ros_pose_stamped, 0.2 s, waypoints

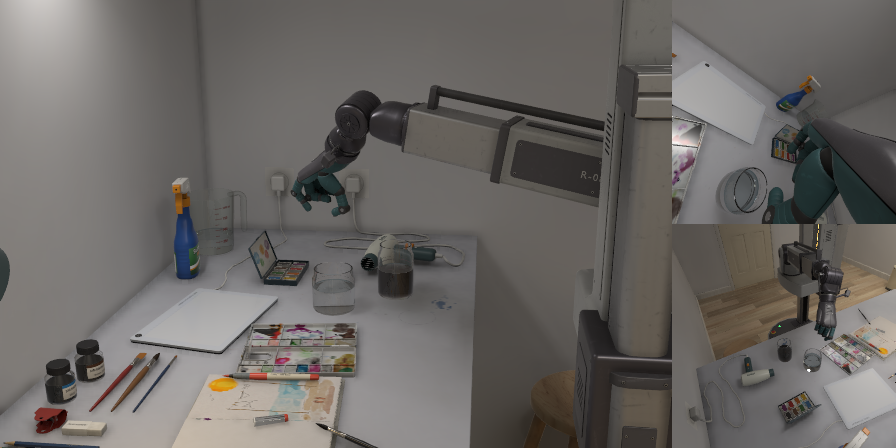R 292 672 207, 16 -11 -98, 45 89 -2, 29, tips 16 15 108, 16 81 108, 7 36 87, -9 31 78, -18 32 71. Camera -1147 377 624, 94 18 -29, 18 -98 -2
pose: {position: {x: 0.2921, y: 0.6721, z: 0.2068}, orientation: {x: 0.228, y: 0.969, z: -0.033, w: 0.092}}
gripper: {position: 0.0287}
thumb: {thumb_x: 0.0155, thumb_y: 0.0146, thumb_z: 0.1077}
index: {index_x: 0.0155, index_y: 0.0806, index_z: 0.1077}
middle: {middle_x: 0.0065, middle_y: 0.0361, middle_z: 0.0868}
ring: {ring_x: -0.0085, ring_y: 0.0311, ring_z: 0.0784}
little: {little_x: -0.0183, little_y: 0.0319, little_z: 0.0706}

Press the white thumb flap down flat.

pose: {position: {x: 0.2417, y: 0.6905, z: 0.1884}, orientation: {x: 0.177, y: 0.979, z: -0.036, w: 0.095}}
gripper: {position: 0.0289}
thumb: {thumb_x: 0.0155, thumb_y: 0.0148, thumb_z: 0.1081}
middle: {middle_x: 0.0065, middle_y: 0.0364, middle_z: 0.0865}
ring: {ring_x: -0.0086, ring_y: 0.0312, ring_z: 0.0778}
little: {little_x: -0.0176, little_y: 0.0321, little_z: 0.0708}
